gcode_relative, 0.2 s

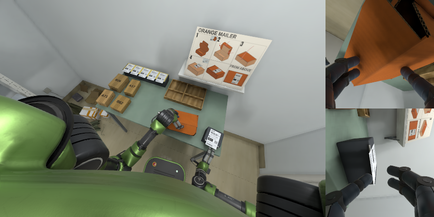R 301 -250 911, 95 -31 0, 0 0 100, 24, tips 0 -21 146, 12 20 147, -12 20 147. L 432 -13 962, 14 -52 -84, 89 44 -12, 68, tips 0 44 145, 12 -41 146, -12 -41 147. Base. Camera 96 17 1680, 49 14 -86, 27 -96 0

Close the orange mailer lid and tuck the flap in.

T2 G91 G1 X0.1 Y-1.2 Z2.5 A0.6 B0.4 C1.7 S75.4
T2 M100 (thumb) 0.0 0.5 -0.2
T2 M100 (index) 0.0 -2.2 -0.2
T2 M100 (middle) 0.0 -3.0 -0.2
